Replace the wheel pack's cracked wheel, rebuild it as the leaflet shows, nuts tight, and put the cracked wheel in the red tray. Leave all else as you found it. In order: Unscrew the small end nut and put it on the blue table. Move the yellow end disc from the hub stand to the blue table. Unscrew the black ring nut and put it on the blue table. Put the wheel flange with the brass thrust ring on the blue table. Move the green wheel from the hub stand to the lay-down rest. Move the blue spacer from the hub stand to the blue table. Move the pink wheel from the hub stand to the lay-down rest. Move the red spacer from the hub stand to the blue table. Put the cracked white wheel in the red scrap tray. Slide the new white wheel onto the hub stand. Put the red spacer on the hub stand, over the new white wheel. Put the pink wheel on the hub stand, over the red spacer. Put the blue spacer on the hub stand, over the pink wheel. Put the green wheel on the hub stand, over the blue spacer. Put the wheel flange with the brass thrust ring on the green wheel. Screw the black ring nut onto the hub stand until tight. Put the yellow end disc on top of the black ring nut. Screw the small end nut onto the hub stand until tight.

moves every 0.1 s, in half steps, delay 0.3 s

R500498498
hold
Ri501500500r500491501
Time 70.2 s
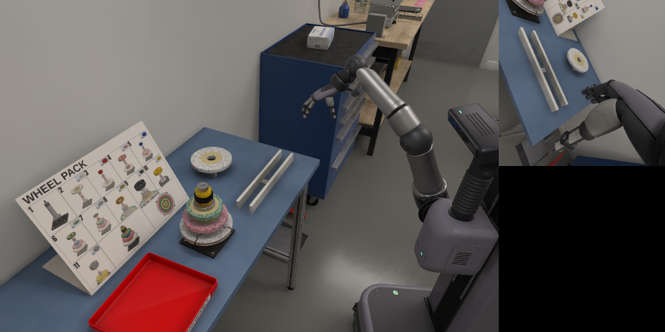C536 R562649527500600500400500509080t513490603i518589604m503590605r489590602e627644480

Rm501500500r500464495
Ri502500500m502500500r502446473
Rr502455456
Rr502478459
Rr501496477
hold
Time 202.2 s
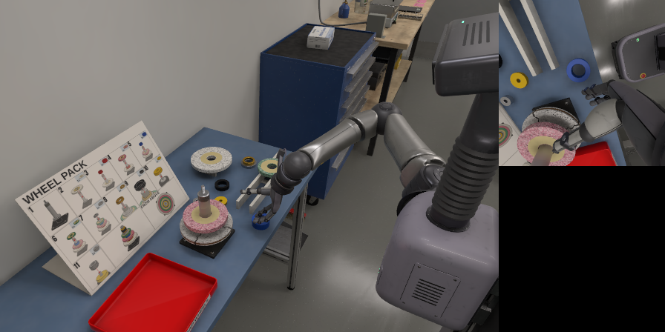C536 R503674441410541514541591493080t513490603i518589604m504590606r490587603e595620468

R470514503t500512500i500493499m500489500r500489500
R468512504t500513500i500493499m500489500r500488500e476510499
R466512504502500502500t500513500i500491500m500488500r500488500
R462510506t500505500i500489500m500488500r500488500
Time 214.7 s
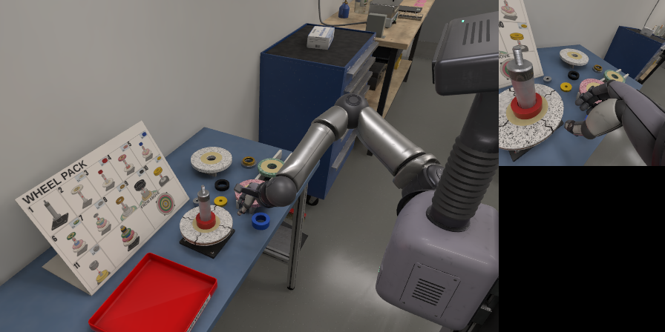C536 R496669433447585505509500600028t512519604i518560605m504560605r489561602e567608457

Rt500499500i500501501
Rt500493501i501509502m500504501r501495498
Rt500483501i501519501m500514501r501482489
Rt500475500i502524499m501524501r502474471
Rt500477498i502520498m502525499r502479463
Ri501512497r502490469
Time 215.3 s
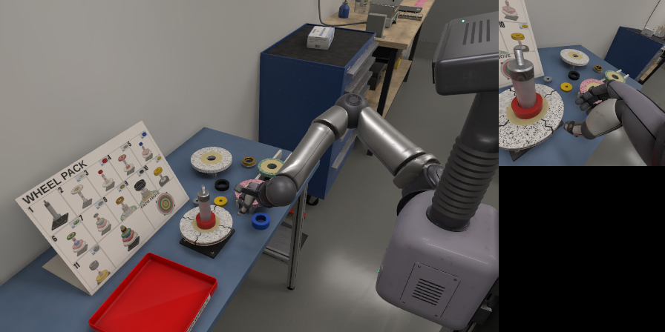C536 R496669433447585504509501600041t512513605i518568607m504564606r490554599e567608457

Rr501498481
Rr500499493
Rm500501500r500500496
R488504499t500504501i500497500m500495500r500501498
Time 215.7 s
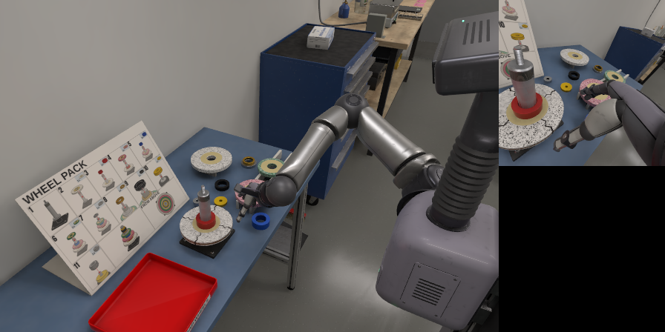C536 R496669433447585504509501600080t512491604i520586605m506589605r492533560e567608457

R462514502i500497500r500501498
R436526503t500506501i501498500
R416532503t500506501i501502499m500495500
R414536504t500504500i501503498
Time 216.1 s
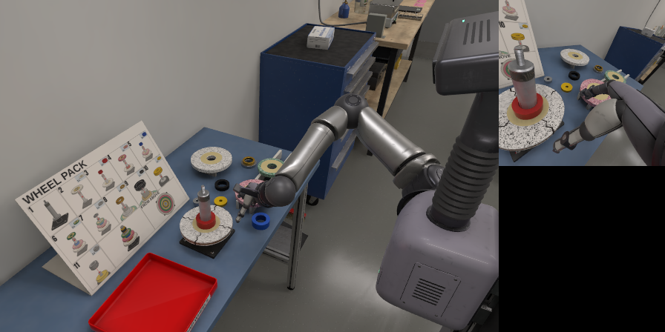C536 R494670434447585504509501600078t512493604i519581607m506586605r492534556e565609456

R422538505t500501500i500505498m499500500
R436538505502500502500t500510501i500502499m500495500r500500499
R448538504t500501500i500505498m500499500r499500500
R462530500i500503498r499500500e476530483
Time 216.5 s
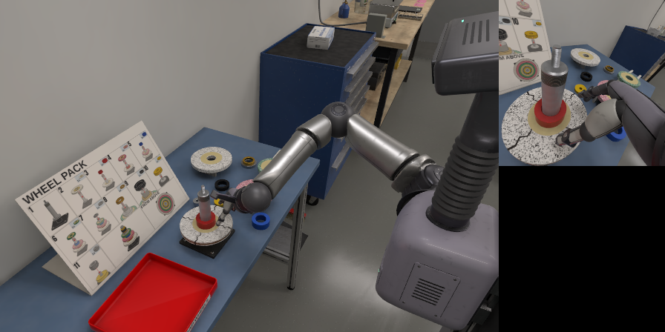C536 R479677435448585504509501600070t513498605i520579607m505581605r492534556e556613450

R480516498t500496499i500504498r500500501
R494504499i500503498r501500500
Ri501503498
Ri501503498
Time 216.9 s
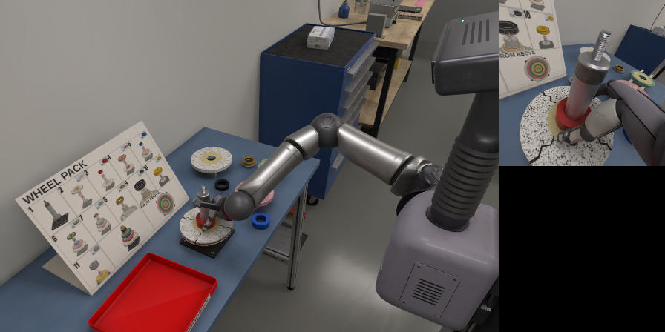C536 R471683435447585505509500600067t512500605i519579607m505580605r491534556e551618446

Rt500508501i500504499m500496500
Rt500504500i500505498m500497500
Rt500511500i500497498m500489500
Rt500509499i500495498m500488500
Rt500509500
